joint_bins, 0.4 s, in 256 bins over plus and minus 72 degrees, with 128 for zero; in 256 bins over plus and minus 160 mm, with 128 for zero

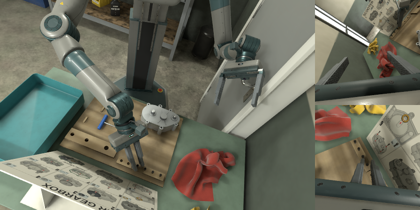R joints 61 18 -78 66 -125 48 17, 807 -41 45, 46 31 -83, 56 -83 0, 21. L joints 8 27 4 128 38 -64 132, 643 289 268, 88 -32 -36, -48 -55 -68, 128. Torso joints 812. Base. Camera 1041 -102 757, -58 17 -79, 4 98 18

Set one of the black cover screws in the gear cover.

128 128 128 128 128 128 128 41 128 128 128 128 128 128 128 255 128 128 128 128
